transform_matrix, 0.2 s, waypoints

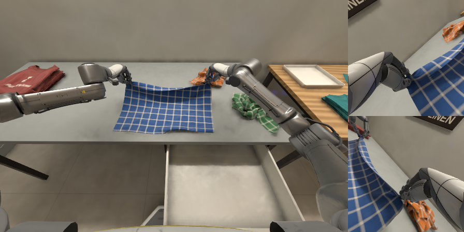R 783 -200 930, 31 23 -92, 75 54 39, 0, tips 18 48 135, 28 57 136, 6 52 134, -12 51 132. L 780 263 931, 37 -12 -92, -88 29 -39, 0, tips 18 -44 133, 25 -60 135, 6 -59 135, -11 -55 131. Base. Head 0 49. Camera 140 0 1366, 65 0 -76, 0 -100 0
right matrix: -0.589 0.745 0.312 0.783 0.808 0.543 0.228 -0.200 0.001 0.387 -0.922 0.930; gripper: 0.000; thumb: 0.018 0.048 0.135; index: 0.028 0.057 0.136; middle: 0.006 0.052 0.134; ring: -0.012 0.051 0.132
left matrix: -0.315 -0.876 0.366 0.780 -0.949 0.291 -0.120 0.263 -0.001 -0.385 -0.923 0.931; gripper: 0.000; thumb: 0.018 -0.044 0.133; index: 0.025 -0.060 0.135; middle: 0.006 -0.059 0.135; ring: -0.011 -0.055 0.131
base: 0.000 0.000 0.000
head: -0.001 0.849

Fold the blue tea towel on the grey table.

right matrix: -0.589 0.744 0.315 0.780 0.808 0.543 0.228 -0.199 -0.002 0.389 -0.921 0.933; thumb: 0.020 0.066 0.127; index: 0.022 0.042 0.130; middle: 0.006 0.050 0.133; ring: -0.012 0.052 0.131
left matrix: -0.314 -0.875 0.369 0.777 -0.949 0.290 -0.121 0.264 -0.002 -0.388 -0.922 0.933; thumb: 0.019 -0.057 0.128; index: 0.023 -0.051 0.132; middle: 0.006 -0.054 0.133
base: 0.002 0.000 0.001
head: 0.000 0.849
